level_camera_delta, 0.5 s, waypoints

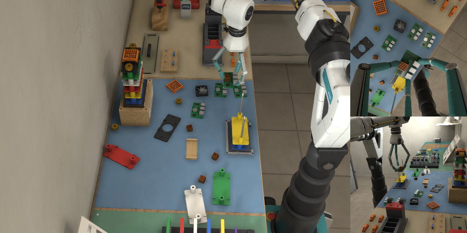R 183 1093 1130, 0 100 0, 100 0 -6, 57, tips 0 -32 198, 33 17 199, -32 17 199. Base. Camera 1283, -2 76 65, 100 2 0

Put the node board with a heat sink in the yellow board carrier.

R463428425500500500485t500503499i488496498m513496498 B500500500
